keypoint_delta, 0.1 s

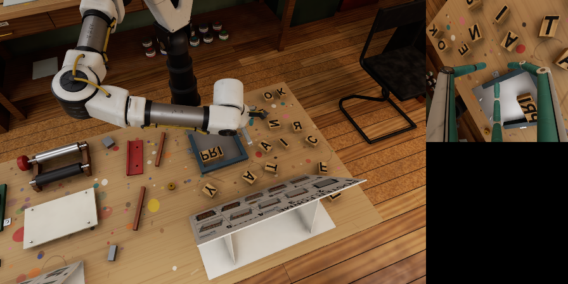R 95 777 546, 23 93 27, -61 36 -71, 59, tips 0 -36 199, 31 18 199, -31 18 199. Base. Camera 839, -2 84 54, 100 3 0

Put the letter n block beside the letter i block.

R572499529443501533492500505t500501500i500500500m501500500 B500500500
